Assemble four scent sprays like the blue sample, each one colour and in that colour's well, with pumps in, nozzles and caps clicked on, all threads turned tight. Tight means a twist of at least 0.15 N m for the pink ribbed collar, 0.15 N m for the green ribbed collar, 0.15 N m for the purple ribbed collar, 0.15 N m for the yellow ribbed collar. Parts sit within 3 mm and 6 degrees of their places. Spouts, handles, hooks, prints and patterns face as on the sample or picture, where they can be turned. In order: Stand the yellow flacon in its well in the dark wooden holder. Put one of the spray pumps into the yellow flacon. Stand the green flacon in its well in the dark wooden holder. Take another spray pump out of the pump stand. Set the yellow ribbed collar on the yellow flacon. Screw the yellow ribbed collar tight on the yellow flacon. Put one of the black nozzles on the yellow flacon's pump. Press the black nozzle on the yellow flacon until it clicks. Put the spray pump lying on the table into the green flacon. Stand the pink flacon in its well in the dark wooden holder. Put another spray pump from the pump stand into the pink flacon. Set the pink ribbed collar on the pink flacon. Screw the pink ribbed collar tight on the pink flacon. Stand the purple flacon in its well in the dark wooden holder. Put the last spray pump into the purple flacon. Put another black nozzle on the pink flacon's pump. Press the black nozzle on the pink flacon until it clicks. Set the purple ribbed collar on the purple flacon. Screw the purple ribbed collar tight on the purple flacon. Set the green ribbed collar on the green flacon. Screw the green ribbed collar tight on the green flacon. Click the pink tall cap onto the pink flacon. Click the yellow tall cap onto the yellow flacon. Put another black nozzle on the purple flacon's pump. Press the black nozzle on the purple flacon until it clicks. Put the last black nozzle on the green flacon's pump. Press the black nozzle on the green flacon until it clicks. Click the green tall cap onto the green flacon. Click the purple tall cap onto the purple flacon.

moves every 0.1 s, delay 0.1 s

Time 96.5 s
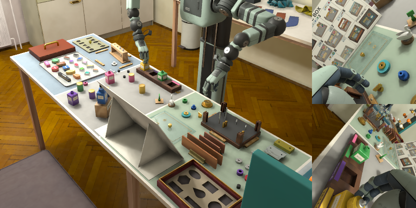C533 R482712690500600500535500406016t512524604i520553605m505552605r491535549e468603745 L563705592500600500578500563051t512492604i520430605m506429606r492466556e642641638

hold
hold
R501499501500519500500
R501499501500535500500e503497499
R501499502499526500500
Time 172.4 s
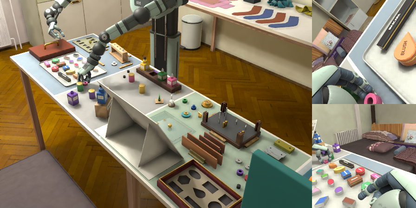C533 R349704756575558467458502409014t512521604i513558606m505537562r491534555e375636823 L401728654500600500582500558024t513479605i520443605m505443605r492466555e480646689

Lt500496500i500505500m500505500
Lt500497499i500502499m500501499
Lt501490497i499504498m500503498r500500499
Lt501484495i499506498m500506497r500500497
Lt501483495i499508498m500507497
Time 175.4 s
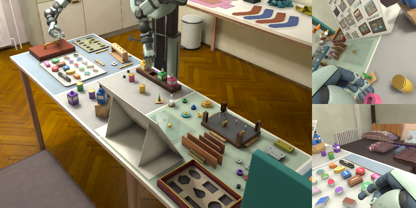C533 R349703756575558467458502409014t512521604i513558606m505537562r491534555e375636823 L490699647500600501473499596016t513476604i521447605m505447605r492464547e524602673

L546498496500482500500e517492503
L545498497500483500500
L540501497500484500500
L532504498500487500500
L521506499500492500500
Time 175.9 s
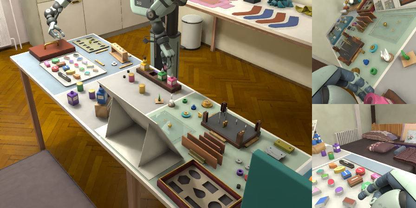C533 R349703756575558467458502409014t512521604i513558606m505537562r491534555e375636823 L514698645499600501442499582016t513476604i521447605m505447605r492464547e535598674

L511506499500496499500t503484495i498509497
L505505500500492499500
L502502500500483500500e479499500
L501500500500474500500e472498501
L501499500500467500500e468499502
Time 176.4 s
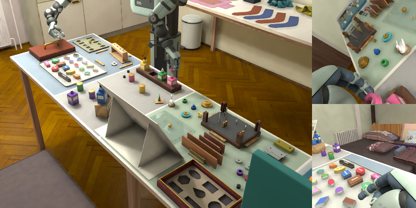C533 R349703756574558467458502409014t512521604i513558606m505537562r491534555e375636823 L520701644500600501427499568016t514476604i520447605m505447605r492464547e533600674

L501500501500466500500e469500503
L501500501500470500500
L501499500500479500500
hold
hold
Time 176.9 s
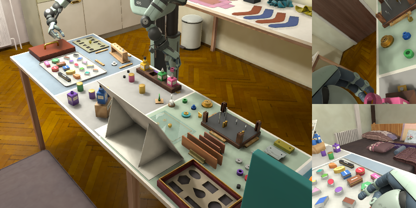C533 R349704756575558467458502409014t512521604i513558606m505537562r491534555e375636823 L520701644500600501402500520016t514476604i520447605m505447605r492464547e521601674

L501500501500500500500
L501500501
hold
hold
Lt500483495
L502500500
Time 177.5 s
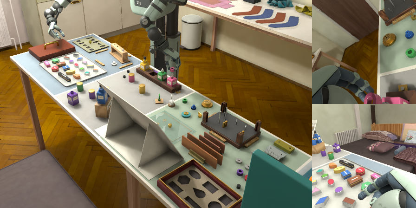C533 R349703756575558467458502409014t512521604i513558606m505537562r491534555e375636823 L520701644500600501402500518016t514476604i520447605m505447605r492464547e521601674

L502501500
hold
hold
hold
L501501501
L501503502
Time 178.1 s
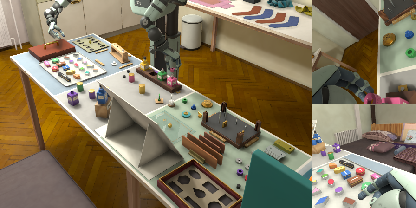C533 R349703756575558467458502409014t512521604i513558606m505537562r491534555e375636823 L520702644500600501402500518016t513476604i520447605m505447605r492464547e521601674

L501507502499500501500
L501510502
L502512501
L502512500
L501512500
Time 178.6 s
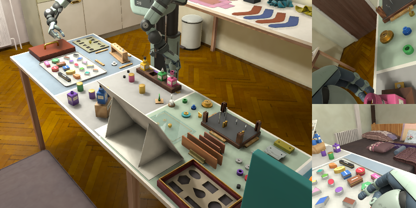C533 R349703756575558467458502409014t512521604i513558606m505537562r491534555e375636823 L520707645499600500402499518016t513476604i520447605m505447605r492464547e521604673

L501511500
L501507501
L501503501
hold
hold
L502501500500515500500
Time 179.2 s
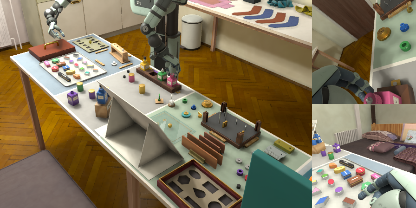C533 R349703756575558467458502409014t512521604i513558606m505537562r491534555e375636823 L520710645499600500402499518016t513476604i520447605m505447605r492464547e519607671

L502502500499531500500
L501501500499541500500
L501501500500547500500
L501502500500551500500
L501502501500550500500
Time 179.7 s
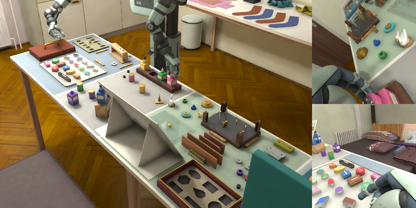C533 R349703756575558467458502409014t512521604i513558606m505537562r491534555e375636823 L520710645499600500427500569016t513476604i520447605m505447605r492464547e523602673

L501502501500545500500e538490504
L501502501500541500500e530488507
L501502502500539500500e521488508
L502502502500537500500e523494506
L502502501500537500500
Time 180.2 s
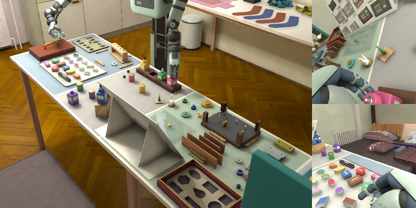C533 R349703756575558467458502409014t512521604i513558606m505537562r491534555e375636823 L520711645499600500502500600016t513476604i520447605m505447605r492464547e539595676

L502502501500540500500
L502502501500546500500
L502503501500550500500
L501502501500551500500
L501502501500551500500
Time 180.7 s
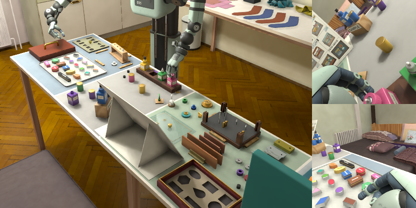C533 R349703756574558467458502409014t512521604i513558606m505537562r491534555e375636823 L520710645499600500573501568016t513476604i520447605m505447605r492464547e554598678

L502502501500551500500
L502502501500551500500
L502502501500551499500
L502502501500551499500
L502502501500551500500
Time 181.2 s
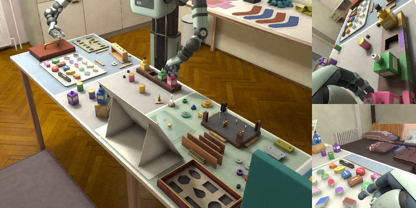C533 R349703756574558467458502409014t512521604i513558606m505537562r491534555e375636823 L520710645500600499598500479016t513476604i520447605m505447605r492464547e549605673

L502502501500551500500
L502502501500551499500
L501502501500550499500
L501502501500550500500t502483494m500506498
L502502501500547500500
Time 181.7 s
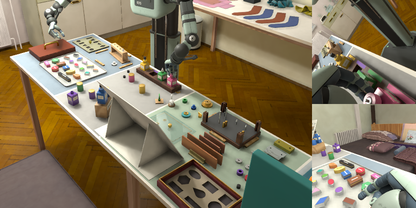C533 R349703756574558467458502409014t512521604i513558606m505537562r491534555e375636823 L520711645499600499540499408016t513476604i520447605m505447605r492464547e532615668

L502501501500541499500t502484495i498508498
L501501501500528499500t501492498i499504499m500503499
L501501501500512500500t499500500i501500500m500501500
L502500500500503500500t499501500i501500500m500499500
Li500499500
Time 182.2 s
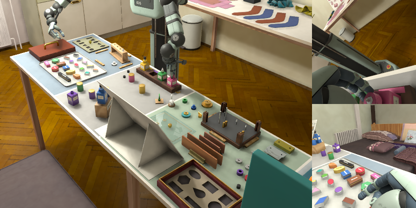C533 R348704756575558467458502409014t512521604i513558606m505537562r491534555e375636823 L520711645499600499480499402018t514477604i520446605m505447605r492464547e515619669

L502498500t499500500m500498500
L501496501t499501500i499498500m500498500
L501496501500491500500t499505500i500495500m500494500r500500501
L501497501500476500500t499507500i500493500m500492500r500501504
L502499501500464501500t500505500i500494500r500501504
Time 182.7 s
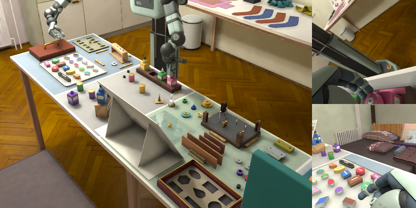C533 R348704756575558467458502409014t512521604i513558606m505537562r491534555e375636823 L520710645500600500485499401023t513479605i520443605m505443605r492464547e517618669

L503500501500455501500r500501505
L502500501500451501500t500501500r500501504
L501500501500451501500i500499500r500501504
L500500501500450501500
L501500501500450500500
